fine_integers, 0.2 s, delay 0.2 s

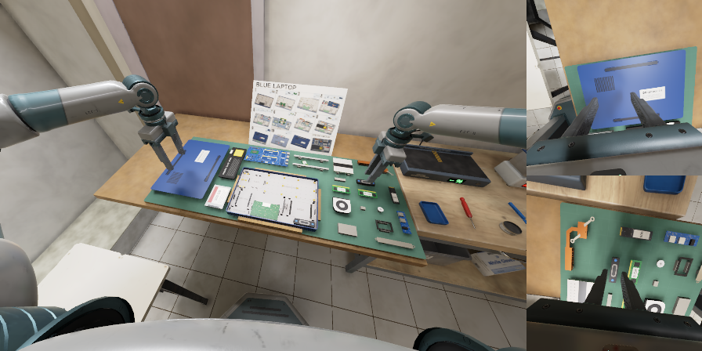R 616 -381 68, 0 1 -100, -99 14 0, 32. L 602 384 120, 0 0 -100, 99 -14 0, 76. Base. Camera 134 6 596, 65 5 -76, 8 -100 0
61571,-38112,6804,-20589,23704,108,3179,60173,38354,12012,-23698,-20597,-84,7622,0,0,0

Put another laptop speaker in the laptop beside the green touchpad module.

61620,-38193,5824,-20568,23702,17,3179,60153,38336,12020,-23701,-20599,-79,7623,0,-2,4
